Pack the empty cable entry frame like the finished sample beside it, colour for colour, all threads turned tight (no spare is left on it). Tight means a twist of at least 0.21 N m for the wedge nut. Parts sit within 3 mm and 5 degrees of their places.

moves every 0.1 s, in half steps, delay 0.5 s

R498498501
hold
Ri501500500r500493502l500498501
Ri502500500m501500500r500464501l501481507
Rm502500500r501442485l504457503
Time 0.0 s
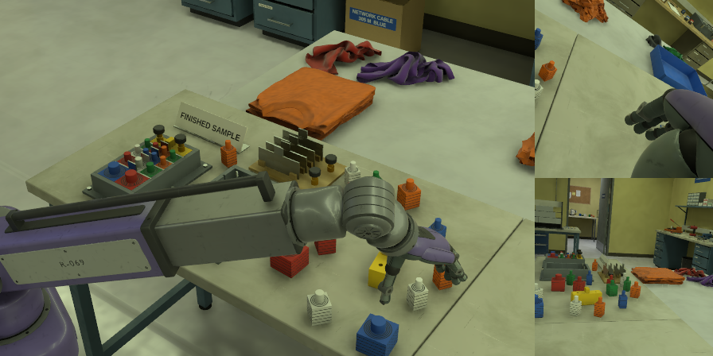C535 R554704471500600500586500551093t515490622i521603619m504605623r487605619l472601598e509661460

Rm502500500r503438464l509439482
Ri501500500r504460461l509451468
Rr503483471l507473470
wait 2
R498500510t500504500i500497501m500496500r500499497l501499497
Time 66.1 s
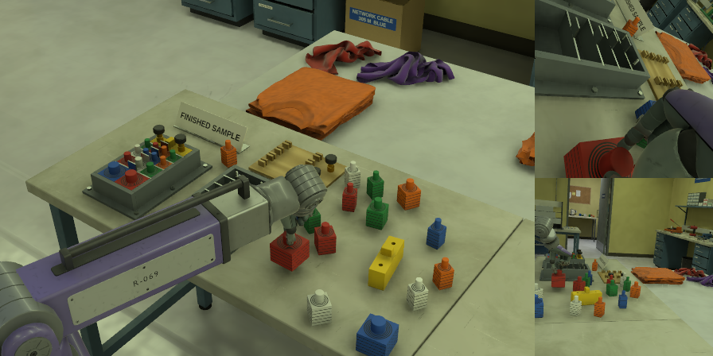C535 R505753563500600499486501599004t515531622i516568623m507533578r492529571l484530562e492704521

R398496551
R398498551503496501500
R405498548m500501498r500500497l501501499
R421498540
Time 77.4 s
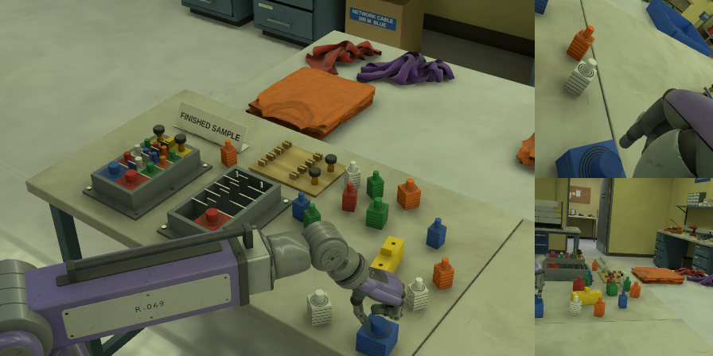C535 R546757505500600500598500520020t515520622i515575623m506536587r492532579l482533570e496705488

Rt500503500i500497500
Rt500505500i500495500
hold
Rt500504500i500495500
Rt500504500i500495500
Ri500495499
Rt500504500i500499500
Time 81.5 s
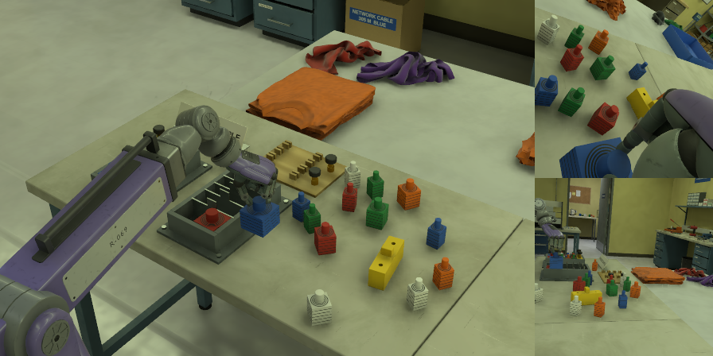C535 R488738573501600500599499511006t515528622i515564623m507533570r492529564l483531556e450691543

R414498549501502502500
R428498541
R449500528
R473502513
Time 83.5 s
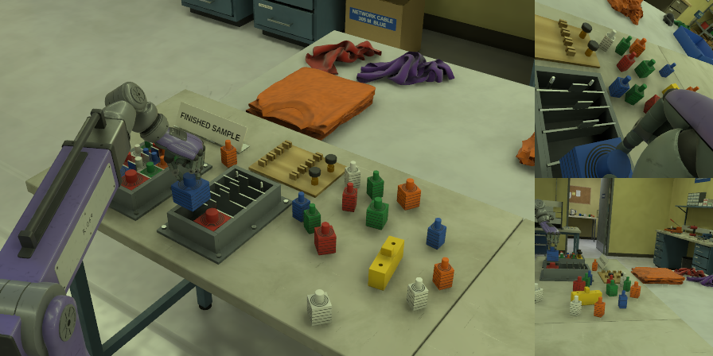C535 R451739596500600500600500509006t516528622i515564623m507533570r492529564l483531556e420691565

R501508497
R501508497
R501508497
R501510497
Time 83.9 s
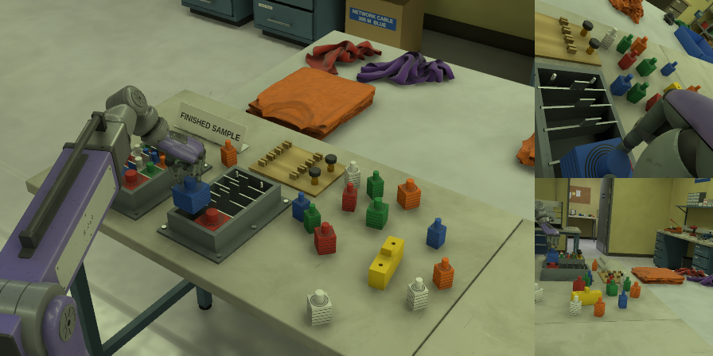C535 R451741596500600500600500509006t516528622i515564623m507533570r492529564l483531556e420693565

R501510497
R499508498
R499508498
R501510497
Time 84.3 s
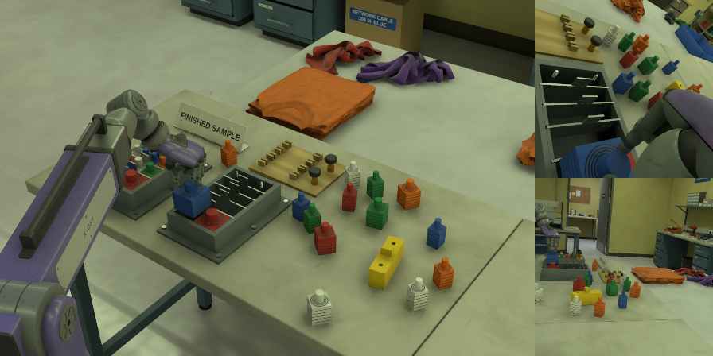C535 R451743596500600500600500509006t516528622i515564623m507533570r492529564l483531556e420695565

R501496497
hold
hold
hold
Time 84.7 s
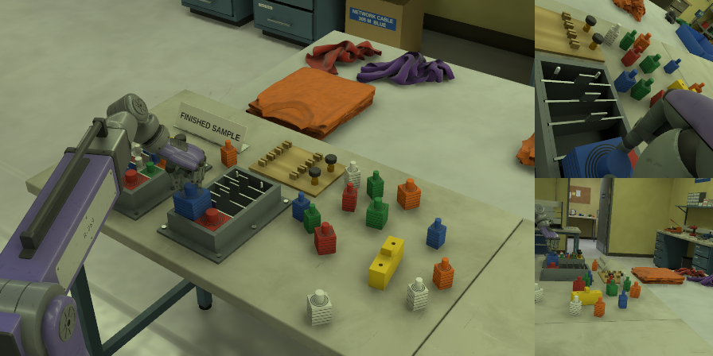C535 R451745596500600500600500509006t516527622i515564622m507533570r492529564l483531556e420697565

hold
hold
R503494497502500504500
R503490497505500507500
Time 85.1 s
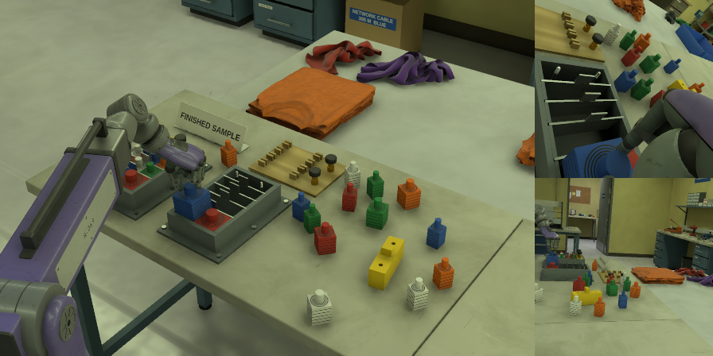C535 R451745596500600500600500509006t516526622i516563622m507533570r492529564l483531556e420697565

R503488497506498508500
R503490497508498508500
hold
R501496497503500503500t501518494i502489497
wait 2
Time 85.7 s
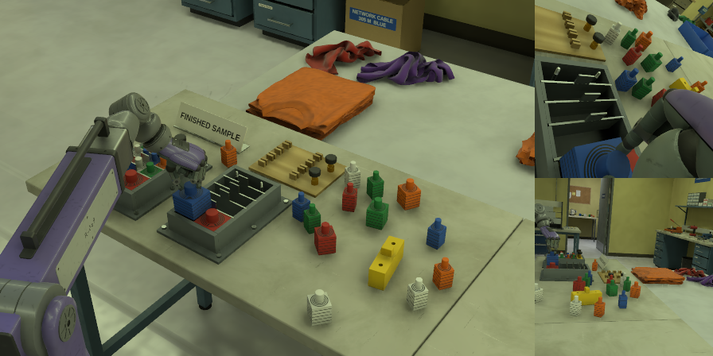C535 R452745596497600502600503509006t516526622i516563622m507533570r492529564l483531556e421696564

Ri502485497m500500499
R499498498497500497500
R497500499494500492500
R497502499494502490500
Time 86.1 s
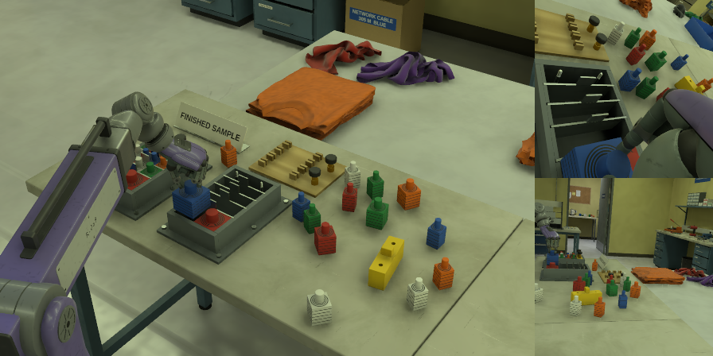C535 R452744596494600505599506510006t516528622i516565623m507533570r492529564l483531556e422695562

R497504499
R499506498
R501508497
R501510497
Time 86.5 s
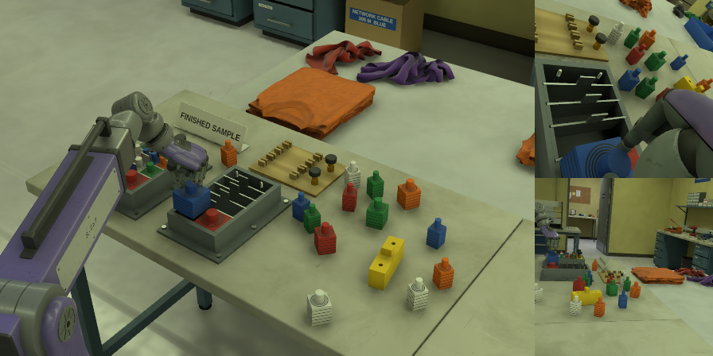C535 R452744596495600503599504510005t515529621i516565623m507533570r492529564l483531556e422695563

R499510498
R499508498
R501508497
R501508497
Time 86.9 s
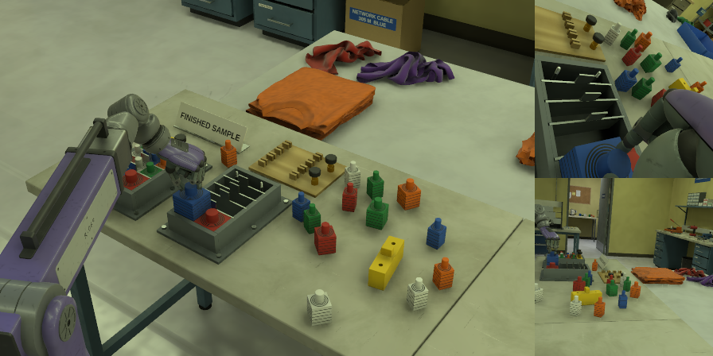C535 R451746596499600501600501509005t515528622i516565623m507533570r492529564l483531556e420697564

R501508497
R499508498
R501508497
R501508497
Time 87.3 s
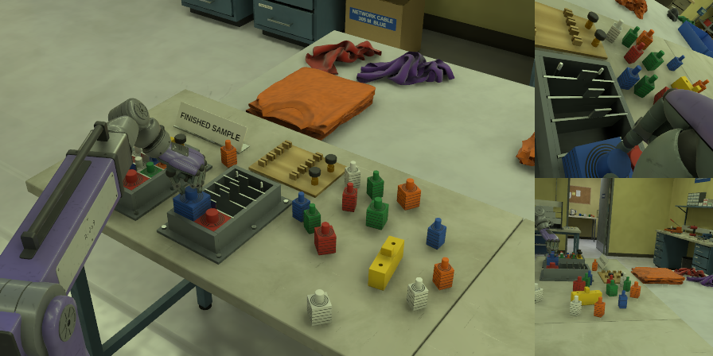C535 R451748596499600501600501509005t515528622i516565623m507533570r492529564l483531556e420699564

R501508497
R499510498
R499510498
R499508498
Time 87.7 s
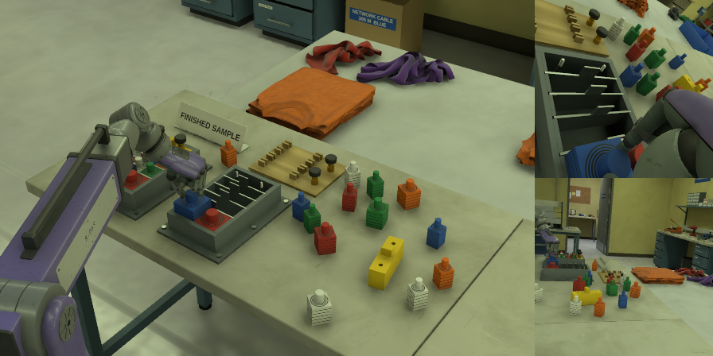C535 R451751596499600501600501509005t515528622i516565623m507533570r492529564l483531556e420701564

R501508497
R501508497
R501508497
R499508498
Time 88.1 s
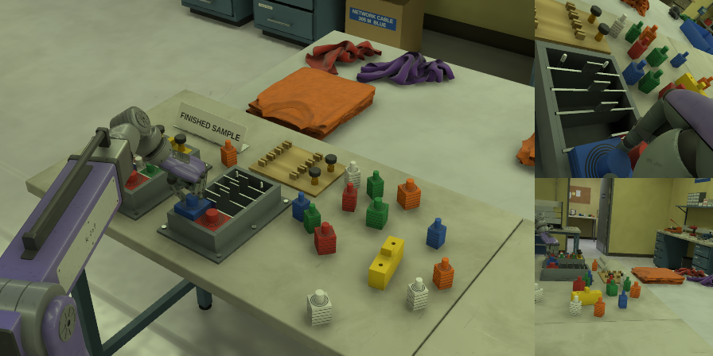C535 R451753596499600501600501509005t515528622i516565623m507533570r492529564l483531556e420703564

R499508498
R501508497
R501506497
R501504497
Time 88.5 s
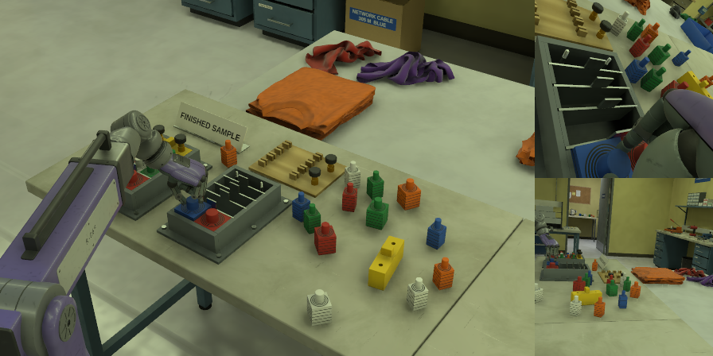C535 R451755596499600501600501509005t516528622i516565623m507533570r492529564l483531556e420705564

hold
R501496497
hold
hold
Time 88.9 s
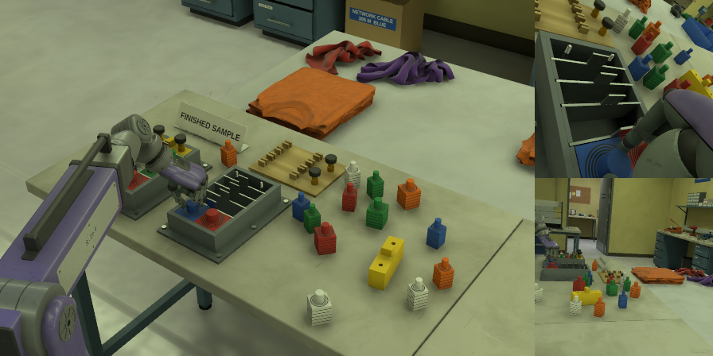C535 R451758596499600501600501509006t516528622i516565623m507533570r492529564l483531556e420706564

hold
Rt502516495
hold
R500500500t501509498i501492499
Rt500501500i500499500r500500499
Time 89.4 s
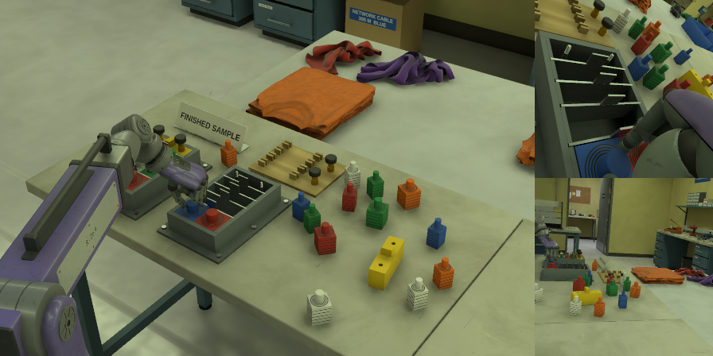C535 R451757596499600501600501509006t516528622i516565623m507533570r492529564l483531556e420706564

Rt500499500i500501500r500500499
Ri500501500r499500500
Ri500501500r499500500
Rt500499500i500501500r500500499
Rt500496499i500504500r500500499
R501498497t500493500i500508500m500501507r500501504l500500506
Rt500495500i500506500m500501506r499501506l500500505
Rt499499501i499503500m500502512l500501509
Rm500501505r500500503l500501505
Rt500502500r500501503l500500506
Rm499501503r500501503l500500505
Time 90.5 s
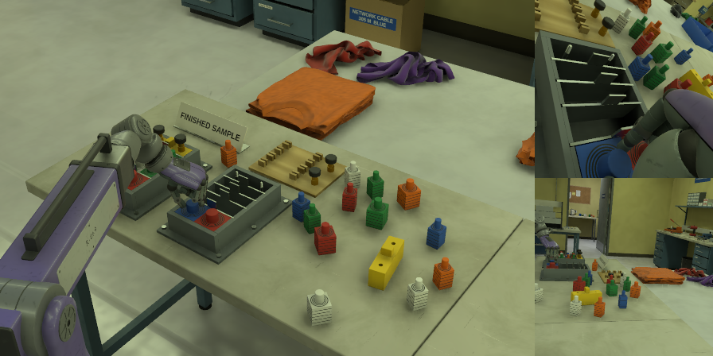C535 R451758596499600501600501509010t516525622i516568623m507533570r492529565l483531557e420707564

Rr500501503
Rr499501503
Rm500501503r500500502l500501502
Rm500501503r500500502
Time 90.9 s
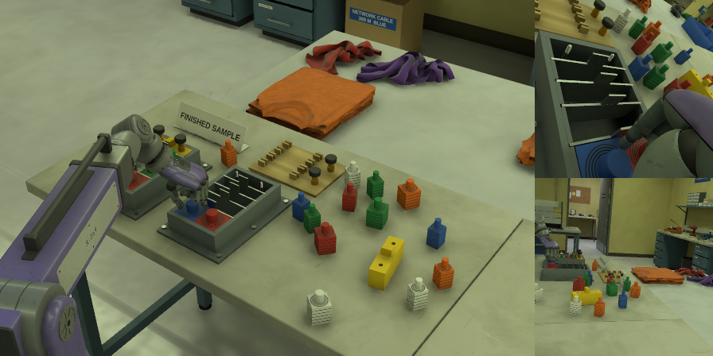C535 R451758596499600501600501509018t515521622i515573623m507534580r492530572l482531564e420707564

Rm500501503l500501502
R501486497m500501502
R504470498
R523458499
R548456500500502500500m500500501
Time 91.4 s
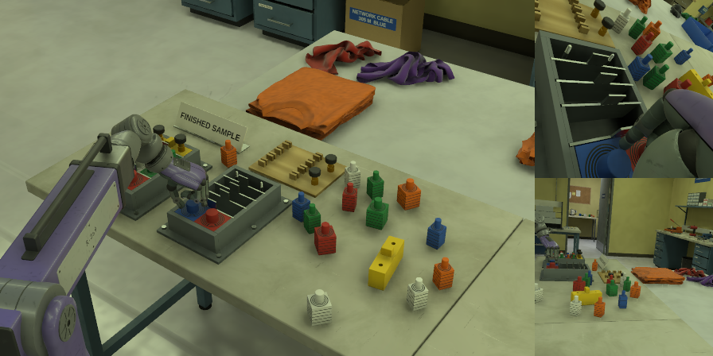C535 R451758596499600501600501509017t515522622i515573623m506535584r492531577l482531569e420707564

R576468501
R598486502500504500500
R607498503499504498500
R607498503499504498500
R607498503499506498500
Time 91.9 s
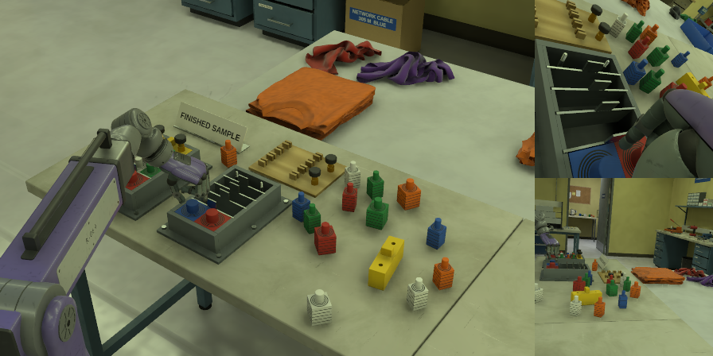C535 R453753596499600501600501509017t515522622i515573623m506536586r492531578l482532570e422703564

R609498502
R607500503501504497500
R607498501501504497500
R607498503500506500500
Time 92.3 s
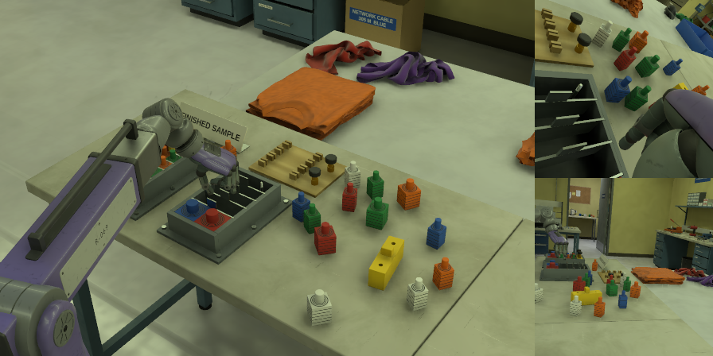C535 R471749597499600501600501507017t515522622i515573623m506536587r492531578l482532570e437699566

R605498502
R607498503499504498500
R607498503501504497500
R607498503501506497500
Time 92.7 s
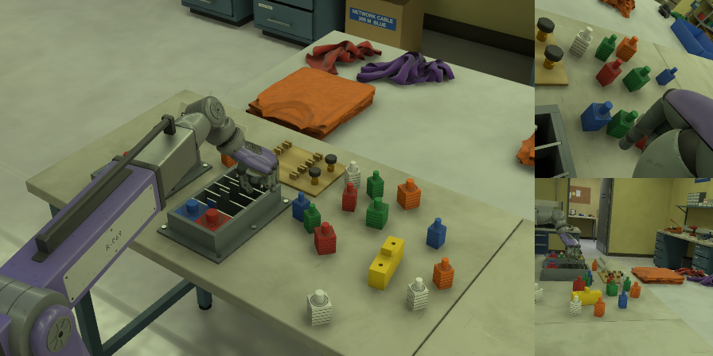C535 R493749597499600500600501504017t515522622i515573623m506536587r492531578l482532570e455699569

R607498501
R605498502499504498500
R605500502499504498500
R598504502501504497500
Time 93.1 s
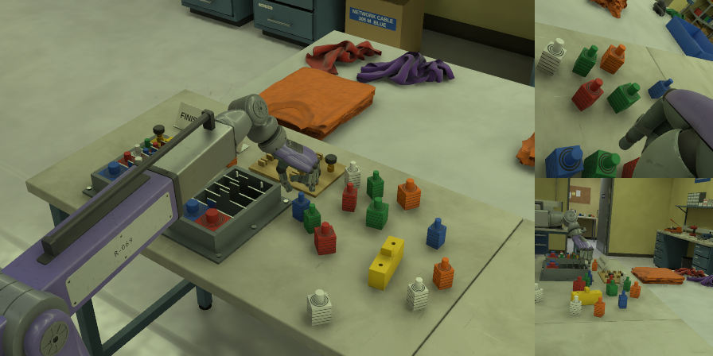C535 R515749598499600500600501501017t515522622i515573623m506536587r492531578l482532570e475699572

R591508501501504497500
R560518499
R527526497
R506518498
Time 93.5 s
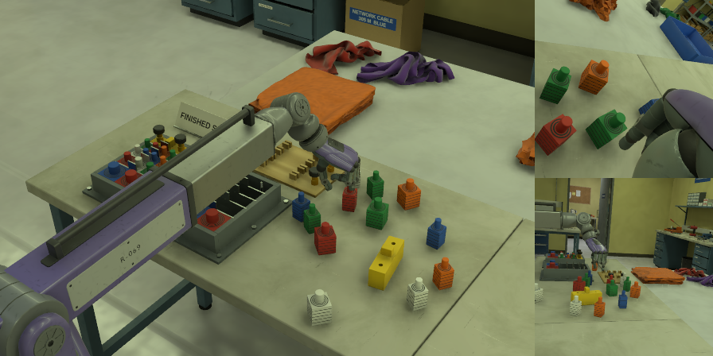C535 R537749598499600500600501497017t515522622i515573623m506536587r492531578l482532570e494699575

hold
R498498496
hold
hold
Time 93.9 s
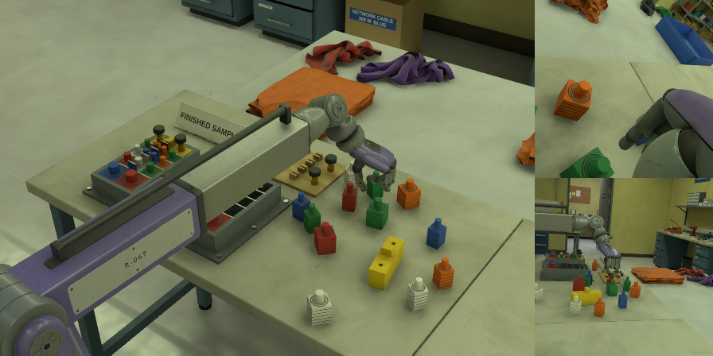C535 R555751599500600500600500495017t515522622i515573623m506536587r492531578l482532570e510701578

R499498498
Rt500501500i500496500
Ri500495500
Rt500506499i501491499m500500498r500500499l501500500
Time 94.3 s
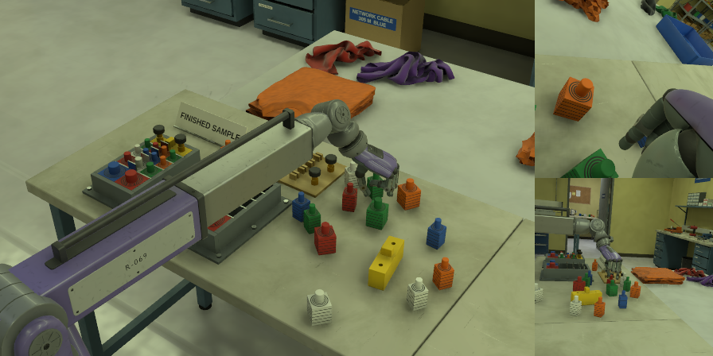C535 R556754599500600500600500495017t515522622i515573623m506536587r492531578l482532570e511704578

Rt500501500i500499500m500500499r499500500l501501501
R498498496t500499500i500501500
R498506496t500500501m500500501
R499518498501502502500
R499524498t500502500r500500499
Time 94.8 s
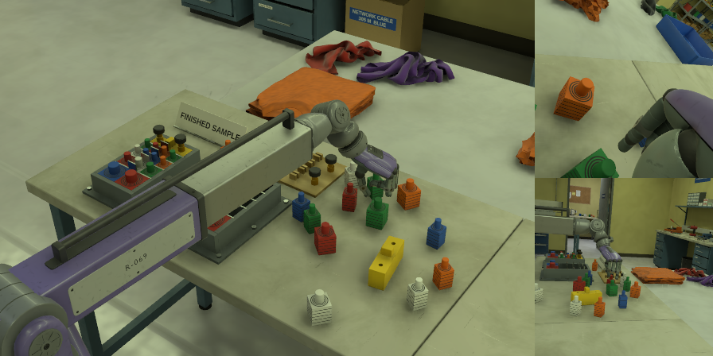C535 R556754599500600500600500495015t515523622i515569623m506536587r492531578l482532570e511704578

R499524498
R498514496
hold
hold
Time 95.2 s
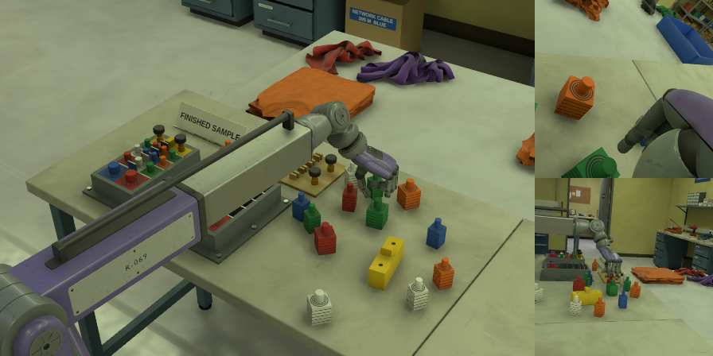C535 R556755599500600500600500495013t515524622i515569623m506536586r491531579l482532571e511704578

hold
hold
Rt500501500i500499500
Rt499504500i500496500
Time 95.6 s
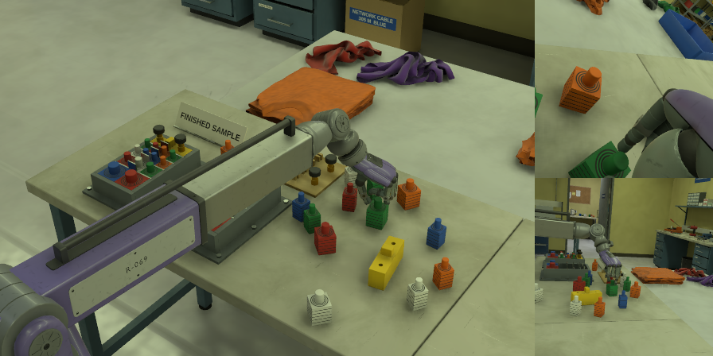C535 R556760599499600500600501494011t515526622i515569623m506536587r491532579l482532571e511709578

Rt500505500
Ri501495499
Rt500504500i501495499
Rt500504500i500497500
Rt500504500i500501500
Rt500502499i499504500
Rt500505498i500498500m500499497r500499497l501500498
